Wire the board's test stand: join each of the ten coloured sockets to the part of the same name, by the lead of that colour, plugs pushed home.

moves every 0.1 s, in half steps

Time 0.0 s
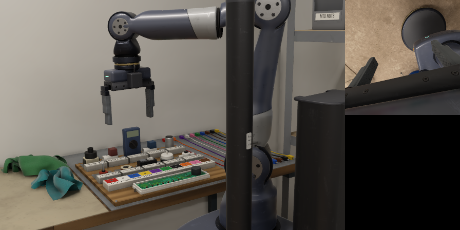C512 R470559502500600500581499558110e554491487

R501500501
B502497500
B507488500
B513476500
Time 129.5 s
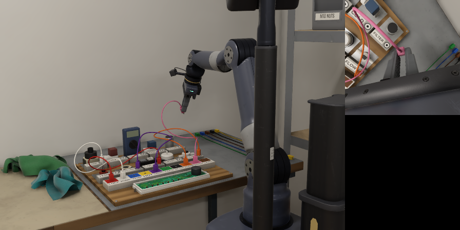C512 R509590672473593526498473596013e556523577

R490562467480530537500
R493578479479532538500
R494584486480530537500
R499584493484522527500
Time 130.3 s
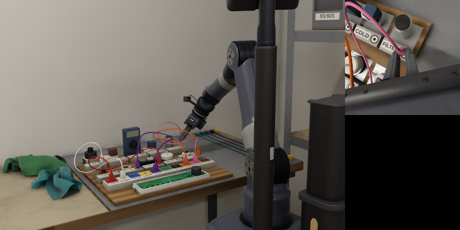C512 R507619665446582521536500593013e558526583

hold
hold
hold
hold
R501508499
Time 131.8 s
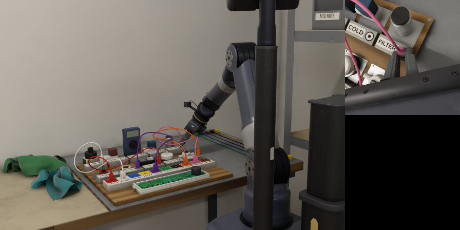C512 R507625665446581521536500593013e557527585

R500514500
R501518499
R500520500
R500520500
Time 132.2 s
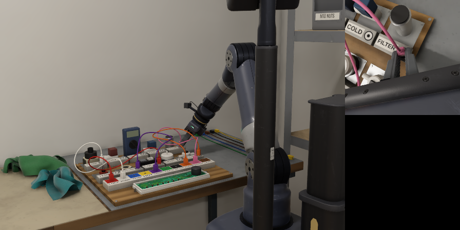C512 R507626665445581521536500593013e557527586

hold
hold
R501510499
R501502499499500496510
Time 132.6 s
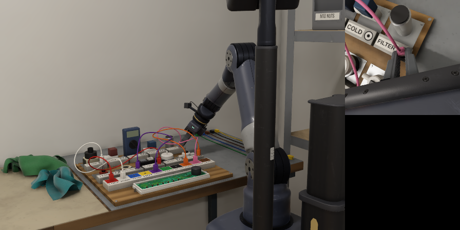C512 R507626665445581521536500593013e557527586

R501500499
R500498500
hold
hold
hold
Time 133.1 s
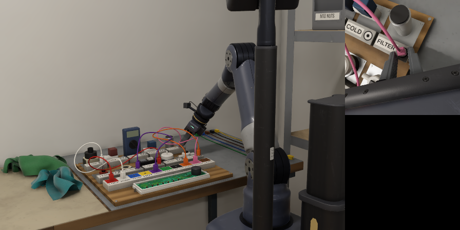C512 R507626665447582521536500593023e557527585

hold
hold
hold
R500500500
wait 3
R511484494
R521464490
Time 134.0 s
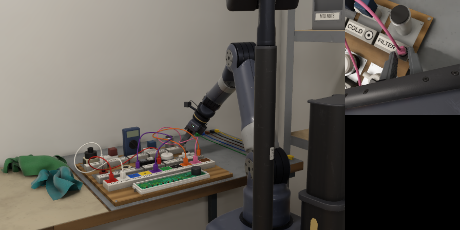C512 R508624664446582521536500593023e557527585

R524436490494502494500
R521412490489504489500
R513400493484508482500
R513402493479512476511
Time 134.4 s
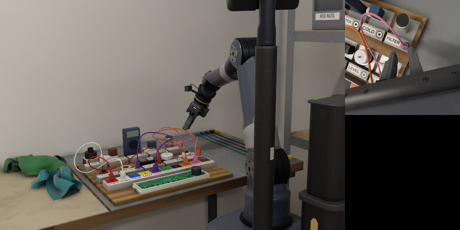C512 R511605663456588515540504592023e559523577

R533412484473514470500
R558432470470514468500
R579466460470516465500
R590496457470516465500
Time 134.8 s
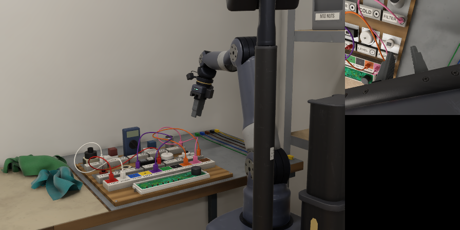C512 R524593656480598499552511584034e559522575

R590516457467516465500
R586526459467516465500
R583532459467516465500
R583534459467516465500
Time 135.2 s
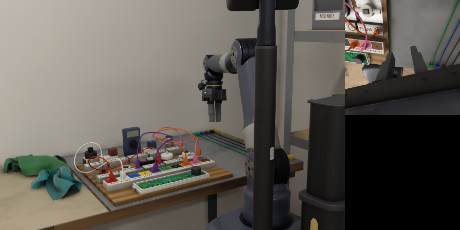C512 R543598648504597477566515574034e560523579

R582536460467516465500
R582536460469516463500
R583536459469516463500
R588536457467516465500
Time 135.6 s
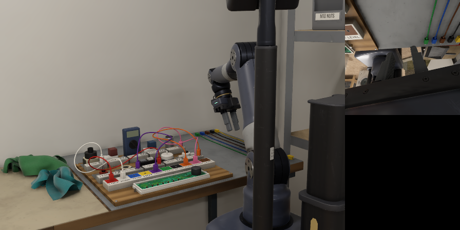C512 R561606639524585454578511562034e561527585

R589538459469516466500
R586538459472514469500
R586542459473514470500
R585548460475512472500
